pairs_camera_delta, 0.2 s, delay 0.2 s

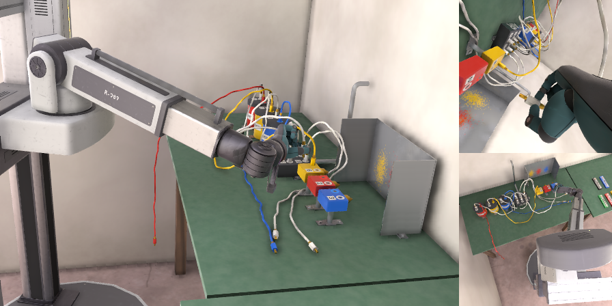R 210 -21 1407, 92 -5 40, -39 -37 85, 0, tips 18 36 104, 19 58 104, 7 33 70, -8 29 64, -17 31 57. Base. Camera 1518, 5 -92 -38

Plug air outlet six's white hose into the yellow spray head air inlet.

position x=+0 y=+0 z=+0 rotation rx=+0.0 ry=+0.0 rz=+0.0 grip=+1 thumb thumb_x=+3 thumb_y=+12 thumb_z=-9 index index_x=+2 index_y=-11 index_z=-7 middle middle_x=+0 middle_y=+0 middle_z=+0 ring ring_x=+0 ring_y=+0 ring_z=-1 little little_x=+1 little_y=+0 little_z=+1 | base forward=+48 left=+5 turn_left=+0.0
